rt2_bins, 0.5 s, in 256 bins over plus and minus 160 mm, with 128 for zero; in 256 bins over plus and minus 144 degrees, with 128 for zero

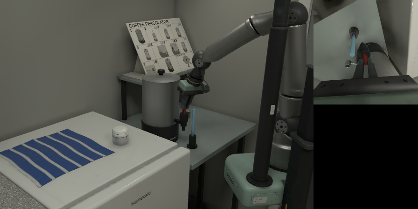R 310 334 191, 25 21 -94, -38 92 11, 10. Base. Camera -1017 660 686, 93 -14 -34, -15 -99 1

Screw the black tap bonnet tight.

0 128 129 128 134 144 77 236 128 128 128
